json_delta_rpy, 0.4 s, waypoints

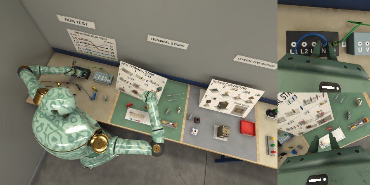R 489 -293 314, 36 13 -93, 3 -99 -13, 34. L 436 415 70, 54 9 -83, 15 -99 -1, 21. Base. Camera 44 -457 1415, 36 21 -91, 58 -82 4

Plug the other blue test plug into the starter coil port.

{"right": {"position": {"x": -0.2, "y": -0.1, "z": -0.1}}, "left": {"position": {"x": -35.7, "y": -12.2, "z": 54.4}, "rotation": {"roll": -1.5, "pitch": 2.4, "yaw": 1.5}}}
